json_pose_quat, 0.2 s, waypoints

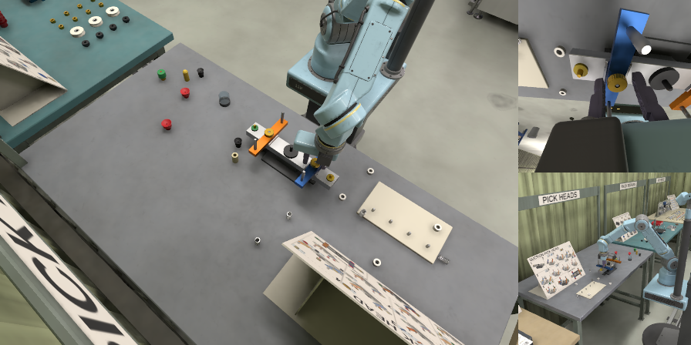R 515 237 89, -1 -1 -100, 35 -94 1, 36. Base. Camera 950 380 775, -40 -31 -86, -63 77 1
{"arm": {"position": [0.515, 0.237, 0.089], "rotation": [0.004, 0.984, 0.176, -0.004], "gripper": 0.036}, "base": [0.000, 0.000, 0.000]}

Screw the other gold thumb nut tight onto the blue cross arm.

{"arm": {"position": [0.509, 0.232, 0.089], "rotation": [0.005, 0.918, 0.397, -0.003]}}
